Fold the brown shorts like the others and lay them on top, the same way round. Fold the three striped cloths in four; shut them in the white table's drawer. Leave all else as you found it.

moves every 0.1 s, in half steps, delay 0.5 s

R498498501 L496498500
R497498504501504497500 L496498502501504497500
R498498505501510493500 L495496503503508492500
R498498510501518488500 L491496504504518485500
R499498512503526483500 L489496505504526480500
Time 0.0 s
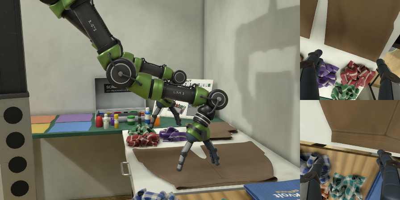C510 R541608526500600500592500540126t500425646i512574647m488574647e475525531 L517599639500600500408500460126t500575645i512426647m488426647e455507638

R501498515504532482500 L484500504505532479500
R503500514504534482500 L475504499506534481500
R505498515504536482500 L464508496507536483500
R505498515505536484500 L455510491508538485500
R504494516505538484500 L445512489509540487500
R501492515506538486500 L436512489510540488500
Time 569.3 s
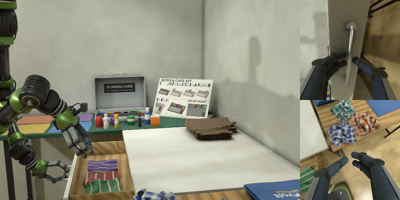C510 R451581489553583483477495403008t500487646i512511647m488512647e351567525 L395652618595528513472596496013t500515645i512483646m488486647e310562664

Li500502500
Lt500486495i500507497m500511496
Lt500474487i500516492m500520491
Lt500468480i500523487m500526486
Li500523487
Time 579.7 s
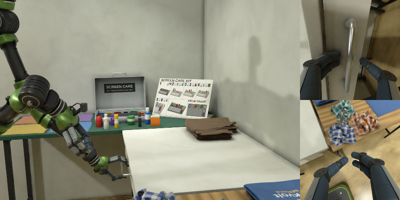C510 R451581489553583483477495403008t500487646i512511647m488512647e351567525 L466654629595529513472596496046t500532645i512470645m488468645e356563634

hold
Li500484502
hold
Lm500485502
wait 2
Rt500492500i500509500m500508500 L512490496i500485503m500486503
Rt500483500i500517500m500516500 L500488496
Rt500476500i500524500m500523500 L481488494
Rt500473500i500527500m500527500 L464490491i500488501m500489501
Rt500473500i500528500m500528500 L450494489i500493500m500494500
Rt500472500i500529500m500529500 L437498491i500507498m500507498
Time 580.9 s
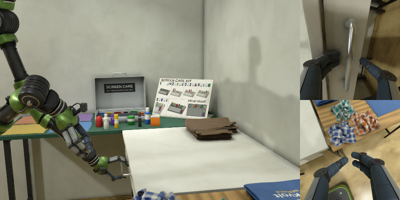C510 R451581489553583483477495403008t500487646i512512647m488512647e351567525 L466653629595528513472596496047t500532645i512468646m488468646e356563634

Rt500474500i500528500m500527500 L436494492i500512498m500512498
Rt500479500i500523499m500520500 L438494493i500512498m500511498
Rt500486499m500514499 L457494495i500508499
L477496498
hold
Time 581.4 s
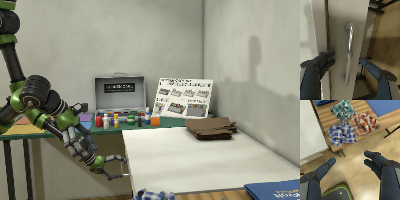C510 R451581489553583483477495403069t500456646i512542647m488542647e351567525 L462652627595528513472596496060t500532645i512455649m488456649e348565635

Lm500501500
hold
hold
hold
hold
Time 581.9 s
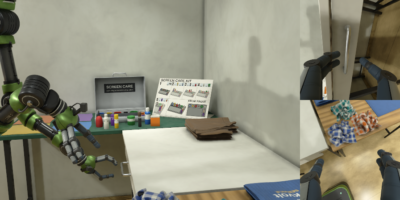C510 R451581489553583483477495403126t500425646i512574646m488574647e351567525 L451651626595528513472596496047t500532645i512468647m488468647e337567637

R496496502 L496500502
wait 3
L479494497t500504500i500496500m500496500
L460492496499500503500t500513500i500487500m500487500
L443488493t500520500i500479500m500479500
R496498502 L438486493t500525500i500474500m500474500
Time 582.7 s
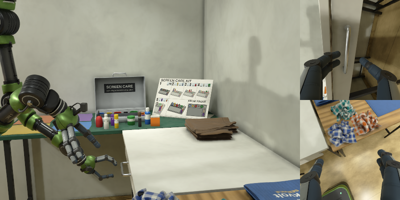C510 R451581489553583483477495403126t500425645i512574646m488574647e350567525 L451651626595528513472596496047t500532645i512469647m488469647e336567637

L439486495t500526500i500475500m500475500
L441484494t500524500i500476499m500476499
L441484494500500500500
L443482493
L450484494499500503500
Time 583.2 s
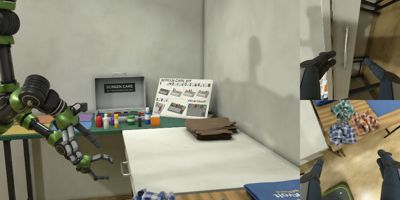C510 R451581489553583483477495403126t500425645i512574646m488574647e350567525 L446650625595530513471596495068t500543646i512458647m488458647e331567638

L460486496
L474490497
L487494500
hold
hold
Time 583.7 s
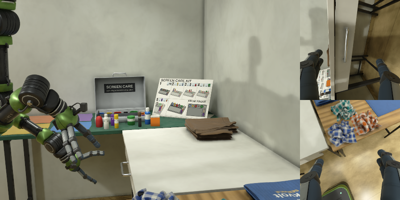C510 R451581489553583483477495403126t500425645i512574646m488574647e350567525 L433647623594530513470595495126t500575646i512426646m488426646e319567643

hold
hold
hold
hold
hold
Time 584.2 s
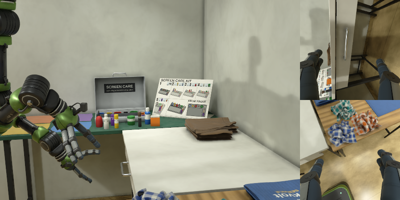C510 R451581489553583483477495403126t500425645i512574646m488574647e350567525 L429646623594531513469595495126t500575646i512426646m488426646e314566645

hold
hold
hold
hold
hold
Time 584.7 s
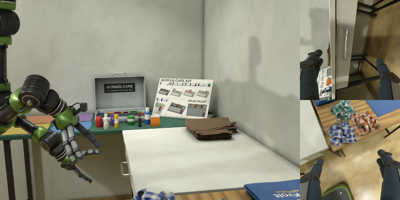C510 R451581489553583483477495403126t500425645i512574646m488574647e350567525 L429645623594531513469595495126t500575646i512426646m488426646e314566645

hold
hold
hold
hold
hold
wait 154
done
